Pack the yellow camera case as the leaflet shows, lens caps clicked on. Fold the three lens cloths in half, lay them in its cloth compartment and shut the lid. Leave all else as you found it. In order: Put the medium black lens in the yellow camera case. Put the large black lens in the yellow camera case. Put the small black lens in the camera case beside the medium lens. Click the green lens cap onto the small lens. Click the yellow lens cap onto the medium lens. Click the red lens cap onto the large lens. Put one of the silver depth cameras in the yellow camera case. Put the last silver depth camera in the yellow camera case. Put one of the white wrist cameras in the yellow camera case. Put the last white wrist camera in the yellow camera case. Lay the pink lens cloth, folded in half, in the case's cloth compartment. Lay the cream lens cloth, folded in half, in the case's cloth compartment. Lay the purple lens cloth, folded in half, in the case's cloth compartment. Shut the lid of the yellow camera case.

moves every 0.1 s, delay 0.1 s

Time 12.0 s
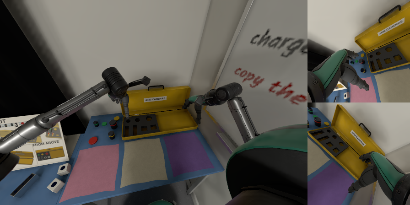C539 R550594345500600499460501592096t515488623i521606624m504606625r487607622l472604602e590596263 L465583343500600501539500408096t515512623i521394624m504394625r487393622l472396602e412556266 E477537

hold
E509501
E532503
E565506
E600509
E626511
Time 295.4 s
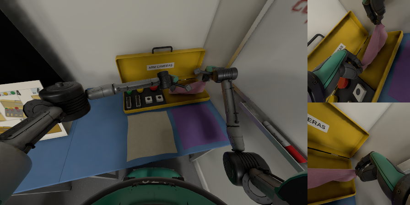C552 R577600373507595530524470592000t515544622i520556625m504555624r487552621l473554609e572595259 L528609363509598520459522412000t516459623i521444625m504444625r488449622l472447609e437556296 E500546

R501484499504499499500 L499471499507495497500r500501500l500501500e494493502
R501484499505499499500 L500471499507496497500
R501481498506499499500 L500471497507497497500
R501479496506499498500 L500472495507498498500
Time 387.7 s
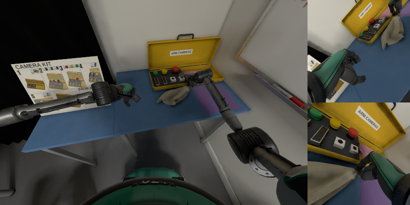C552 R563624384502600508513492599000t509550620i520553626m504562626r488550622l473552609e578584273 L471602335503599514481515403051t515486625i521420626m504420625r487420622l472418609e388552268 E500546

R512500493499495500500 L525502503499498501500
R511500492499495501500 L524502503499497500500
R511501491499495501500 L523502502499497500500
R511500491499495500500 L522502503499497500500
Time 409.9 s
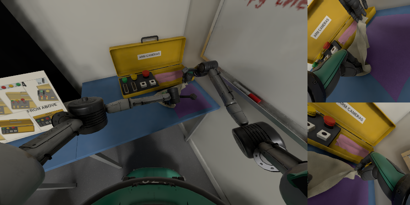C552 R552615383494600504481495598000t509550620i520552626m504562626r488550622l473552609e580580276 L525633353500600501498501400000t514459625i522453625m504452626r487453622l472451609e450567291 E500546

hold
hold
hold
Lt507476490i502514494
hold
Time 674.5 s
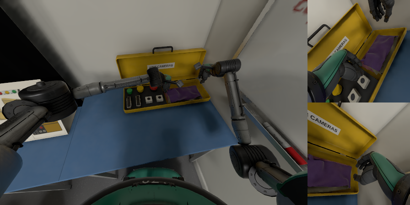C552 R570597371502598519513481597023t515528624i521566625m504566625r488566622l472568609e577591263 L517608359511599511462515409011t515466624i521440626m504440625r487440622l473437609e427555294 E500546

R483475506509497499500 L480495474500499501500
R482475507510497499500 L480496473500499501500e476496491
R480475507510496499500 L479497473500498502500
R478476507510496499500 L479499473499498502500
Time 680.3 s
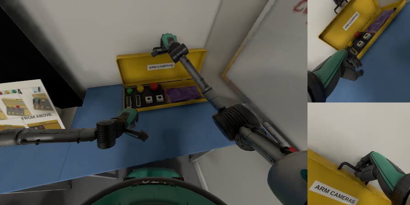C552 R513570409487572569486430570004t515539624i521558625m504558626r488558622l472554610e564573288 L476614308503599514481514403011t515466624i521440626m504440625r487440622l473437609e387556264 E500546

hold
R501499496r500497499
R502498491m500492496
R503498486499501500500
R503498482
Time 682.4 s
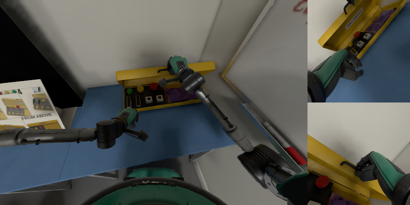C552 R521580366488577563486436575000t515540624i521555625m504556625r487558622l472554610e584590260 L476614308503599514481514403011t515466624i521440626m504440625r487440622l473437609e387556264 E500546

R504517481498500501500
R503518481t501518492m500495498l501498499e509503481
R503520482498500500500
R503521483
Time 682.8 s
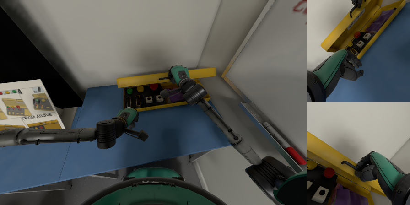C552 R523588358488578562486437576000t515540624i521555624m504555624r487558622l472554609e588592252 L476614308503599514481514403011t515466624i521440626m504440625r487440622l473437609e386556264 E500546

R503521485498500500500t501518493
R503522486m501497499
R503523487498500501500
R502524488
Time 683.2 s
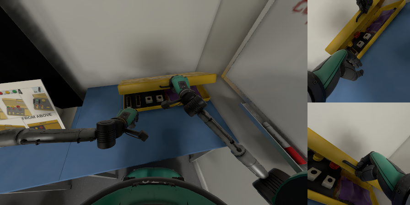C552 R524597351489579561485438577000t515541624i521554624m504554624r488557621l473554609e590593244 L476614308503599514481514403011t515466624i521440626m504440625r487440622l473437609e387556264 E500546

R502524490498500501500i500494497
R502525491
R502523493
R501521495498500501500
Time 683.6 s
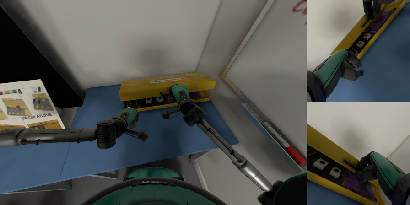C552 R525606346489580559485440578000t515541624i521553623m505553624r488556621l473554609e590595236 L476614308503599514481514403011t515466624i521440626m504440625r487440622l473437609e386556264 E500546

R500516497e500501495
R500512499i500495498e500500498
R500507501t501518492
Rm500499500r500499500
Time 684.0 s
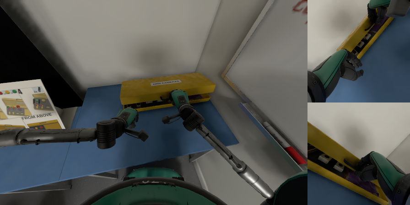C552 R525612344490581558484441579000t515540624i521553623m505553624r488556621l473554609e590595233 L476614308503599514481514403011t515466624i521440626m504440625r487440622l473437609e386556264 E500546

Ri499496499
hold
R500501503
R500506502r500498500
R500512500499500501500
R500515500m500498498
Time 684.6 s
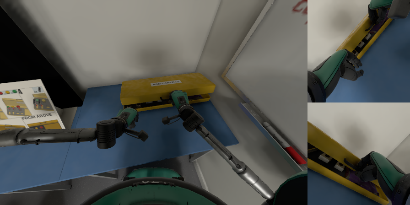C552 R526613344490581558484441579000t515541623i521553624m505552624r488556621l473554609e590595232 L476614308503599514481514403011t515466624i521440626m504440625r487440622l473437609e386556264 E500546

R500515501499500502500
R500514501r500498500
R500513502499500502500m500499500
R500511502
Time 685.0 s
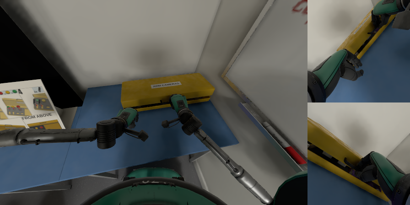C552 R526619342490581558484441579000t515540624i520552623m504552623r487555622l473553609e588596229 L476614308503599514481514403011t515466624i521440626m504440625r487440622l473437609e386556264 E500546

R500510503498500501500r500498499
R500509503t501519492m500499499l500499500
R500507503i500496498
R500507503r500499500
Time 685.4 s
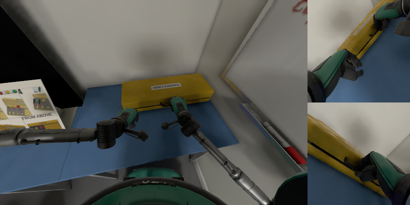C552 R526623342491582557484443580000t515540624i520552623m504551623r487554622l473553609e587597228 L476614308503599514481514403011t515466624i521440626m504440625r487440622l473437609e386556264 E500546

R500506504
hold
hold
Rr501497499
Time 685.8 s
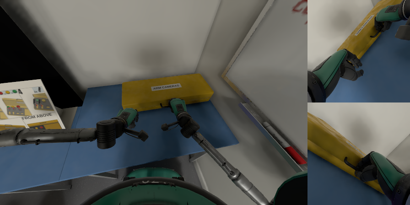C552 R526626342491582557484443580000t515540624i521551623m504551623r487553622l473553609e586597227 L476614308503599514481515403011t515466624i521440626m504440625r487440622l473437609e386556264 E500546

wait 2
R500501504
R500502503t501519493
R500503503
R500504503r500497499
R500504502
R500505502
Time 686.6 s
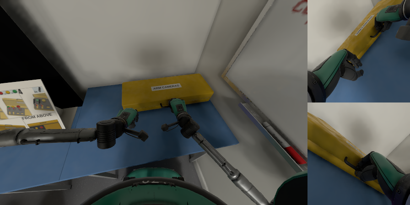C552 R526626342491582557484442580000t515540624i521551623m504551623r488553622l473553609e585598227 L476614308503599514481515403011t515466624i521440626m504440625r487440622l473437609e387556264 E500546

Rt501517493i500495498m500498499r501496498
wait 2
R500504502500500503500t501509497i499498499m500499500r500498499l500499500 Lt500506500i500494500m500495500r500494500l500495500
R500504501502500503500t499500500i499500500m500501500r499500500l500500501 Lt500512500i500488500m500489500r500490500l500489500
R500504501503500503500t500499500i500501500r500501500l500501500 Lt500516500i500484500m500484500r500488500l500487501
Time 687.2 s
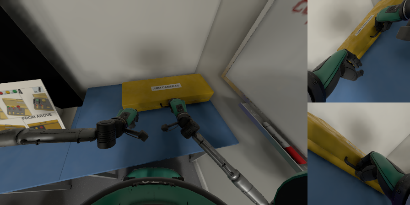C552 R526626341491581558484442580000t515541624i521552623m504551623r488553622l473554609e585598226 L476614308503599514481514403013t515467624i521439626m504439625r487439622l473436609e387556264 E500546

R501504501503500503500t500499500i500502500m500502500r500502500l500502500 Lt500518500i500482500m500483500r500485500l499482500
R501503500502500503500t500498500i501502500m500503500r500502500 Lt500518500i500482500m500482500r500481500l499482500
R501502500503500502500t500497500i500503500m500503500r500503500l500503500 Lt500519500i500482500m500482500r500483501l500483497
R500501500503500502500t500493500i500507501m500507501r500509500l500505500 Lt500519500i500483500m500482500r500482500l500485496
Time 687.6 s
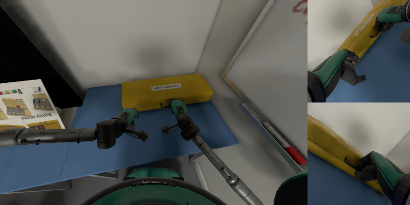C552 R526626341489578561485438577000t515539624i521554623m504554623r487555622l473556609e582599223 L476614308503599514481514403054t515487625i521418626m504419625r487421622l472415609e387556264 E500546

R500500500503500502500i500508501m500507501r500508499l500510500 Lt500518499i500483499m500482500r500482499l500486494
R500496500t500495500m500506501l500509500e501499499 Lt500513498i500488498m500487499r500487499
R499493499500500500500i500502501m500503501l500505500e508497503 Lm500492500r500491499l500494497
R499490499m500503501l499501500e509497505 Lm500497500r500495500
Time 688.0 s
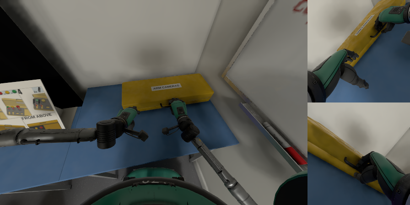C552 R526626341488576564487434574014t515532624i521562624m504561624r487563621l473565609e580599220 L476614308503599514481514403096t515510624i521396625m504397625r487398622l472397603e387556264 E500546

R499490498498500500500i500500501l499499500e507498504
R498489496497503500500r500499500e503499503
R497488494496506499500l500499500
R498487493496508499500
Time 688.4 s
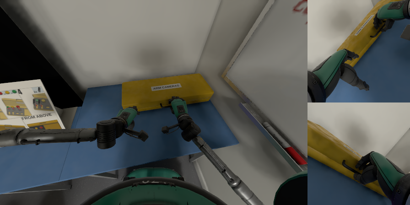C552 R525622340489577563488437576018t515530624i521563625m504563625r487564621l472566609e583598221 L476614308503599514481514403096t515512623i521399626m504394625r487393622l472395602e386556264 E500546

R500489492495508500500t500497500i500503500m500503500r500503500l500503500
R504491491492508500500t500495500i500505500m500505500r500506500l500505500
R507492491490508500500t500497500i500503500m500502500r500503500l500503500
R510493491489508500500t500493500i500507500m500506500r500507500l500506500
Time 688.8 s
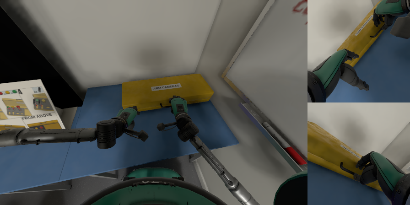C552 R526618336497582557496443582022t515528624i521565625m504566625r487566621l472568609e580599221 L476614308503599514481514403096t515512623i521399626m504394625r487393622l472395602e387556264 E500546

R512495490489508501500t500497500i500503500m500502500r500502500l500502500
R512495490489508501500t500493500i500507500m500507500r500507500l500507500
R512495490489508500500t500498500i500502500m500502500r500502500l500502500
R511495491489508500500t500493500i500507500m500507500r500507500l500507500
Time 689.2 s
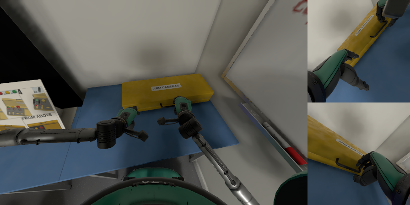C552 R531615332501590543507457590032t515523624i521570626m504570625r487571621l472573609e579600222 L476614308503599514481514403096t515512623i521399626m504394625r487393622l472395602e386556264 E500546

R509496490490507501500t500498500i500502500m500502500r500502500l500502500e496502505
R507496489494504500500t501493500i500507500m500507500r500507500l500506500
R506497489t501498500i500501500m500502500r500502500l500501500
R504498489t500493500i500507500m500507500r501507500l500505500
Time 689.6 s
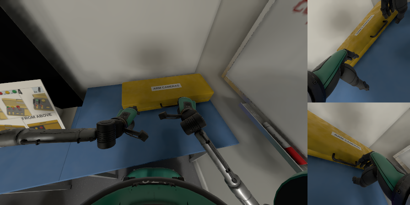C552 R535614326505595531515469594045t515517624i521577626m504577625r487578621l472580609e578600222 L476614308503599514481514403096t515512623i521399626m504394625r487393622l472395602e387556264 E500546

R503498488t500498500i500502500m500501500r501501500l500502500
R502498488t500493500i500507500m500506500r500506500l500507500
R502499488t500498500i500501500m500501500r500501500l500503500
R502499489t500493500i500506500m500507500r500507500l500507500
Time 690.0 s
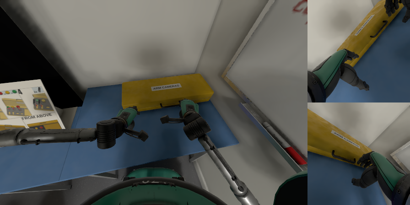C552 R536613322505595531515469594053t515513624i521581626m504581625r488581621l472583609e579599218 L476614308503599514481514403096t515512623i521399626m504394625r487393622l472395602e386556264 E500546

R502499489t500489500i500510500m500511500r500511500l501506499
R502498493t500484500i500516500m500516500r500516500l500510497
Rt500483499i500514500m500517500r500517500l500512495
R500500500t500486499i500510499m500514500r500510500l499512494
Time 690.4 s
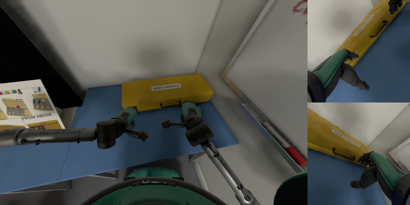C552 R537612318505595531515469594076t515501624i521593626m504593625r488593622l473593608e581598214 L476614308503599514481514403096t515512623i521399626m504394625r487393622l472395602e386556264 E500546

Ri500507498r500507500l499508496
Rr500504500l499505497
hold
hold
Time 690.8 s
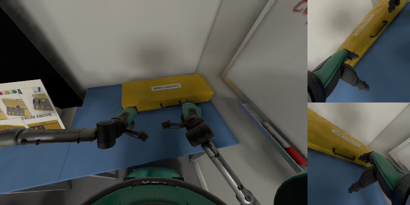C552 R537612318505595531515469594096t515488623i521604624m504606625r487606622l472603603e581598214 L476614308503599514481514403096t515512623i521399626m504394625r487393622l472395602e386556264 E500546

hold
hold
hold
hold
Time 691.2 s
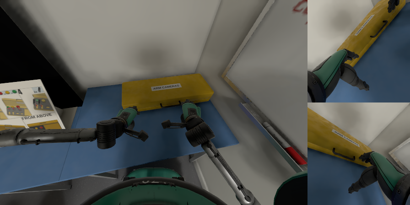C552 R537612318505595531515469594096t515487623i521605624m504606625r487607622l472602603e581598214 L476614308503599514481514403096t515512623i521399626m504394625r487393622l472395602e386556264 E500546

hold
hold
hold
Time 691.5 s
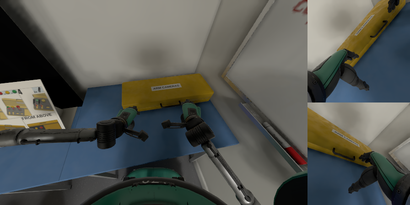C552 R537612318505595531515469594096t515487623i521605624m504606625r487607622l472602603e581598214 L476614308503599514481514403096t515512623i521399626m504394625r487393622l472395602e386556264 E500546

hold
hold
hold
hold
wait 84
done
